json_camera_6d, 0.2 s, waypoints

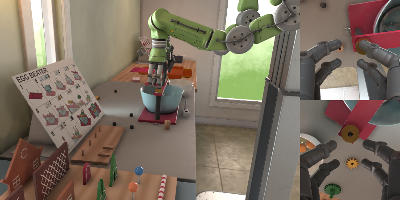R 70 -163 1393, -3 95 30, -90 10 -42, 40, tips 19 -28 146, 18 28 146, -18 27 146, -18 -27 146. L 31 -70 1086, -4 95 31, 31 -28 91, 27, tips 19 21 147, 18 -21 147, -18 -22 147, -18 21 147. Base. Camera 1269, 3 -95 -31
{"right": {"position": [0.070, -0.163, 1.393], "rotation": [0.436, 0.287, -0.853, -0.899, 0.103, -0.425], "gripper": 0.040, "thumb": [0.019, -0.028, 0.146], "index": [0.018, 0.028, 0.146], "middle": [-0.018, 0.027, 0.146], "ring": [-0.018, -0.027, 0.146]}, "left": {"position": [0.031, -0.070, 1.086], "rotation": [-0.949, -0.129, 0.287, 0.313, -0.283, 0.907], "gripper": 0.027, "thumb": [0.019, 0.021, 0.147], "index": [0.018, -0.021, 0.147], "middle": [-0.018, -0.022, 0.147], "ring": [-0.018, 0.021, 0.147]}, "base": [0.000, 0.000, 0.000]}

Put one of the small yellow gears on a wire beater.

{"right": {"position": [0.045, -0.163, 1.440], "rotation": [0.428, 0.290, -0.856, -0.903, 0.102, -0.417], "gripper": 0.055, "thumb": [0.019, -0.035, 0.146], "index": [0.018, 0.036, 0.146], "middle": [-0.018, 0.035, 0.146], "ring": [-0.018, -0.036, 0.146]}, "left": {"position": [0.022, -0.070, 1.043], "rotation": [-0.995, -0.001, -0.103, -0.098, -0.306, 0.947], "gripper": 0.027, "thumb": [0.019, 0.021, 0.147], "index": [0.018, -0.021, 0.147], "middle": [-0.018, -0.022, 0.147], "ring": [-0.018, 0.021, 0.147]}, "base": [0.000, 0.000, 0.001]}
